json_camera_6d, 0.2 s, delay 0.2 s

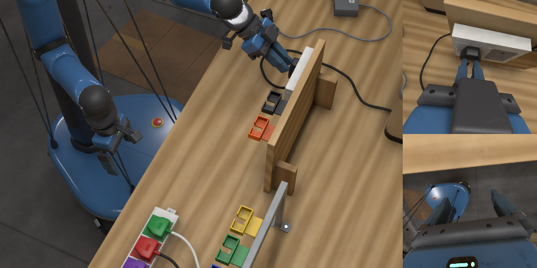R -206 52 1605, 16 57 81, -35 80 -50, 94. L 214 -179 1602, 69 62 36, -44 76 -48, 15. Base. Camera 2241, -4 -56 -83
{"right": {"position": [-0.206, 0.052, 1.605], "rotation": [0.924, 0.200, -0.325, -0.346, 0.797, -0.495], "gripper": 0.094}, "left": {"position": [0.214, -0.179, 1.602], "rotation": [0.573, -0.177, -0.800, -0.435, 0.762, -0.480], "gripper": 0.015}, "base": [0.000, 0.000, 0.000]}

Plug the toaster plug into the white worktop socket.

{"right": {"position": [-0.202, 0.054, 1.606], "rotation": [0.925, 0.203, -0.321, -0.346, 0.797, -0.495], "gripper": 0.094}, "left": {"position": [0.204, -0.184, 1.605], "rotation": [0.562, -0.191, -0.805, -0.435, 0.760, -0.484], "gripper": 0.055}, "base": [0.001, 0.000, 0.000]}
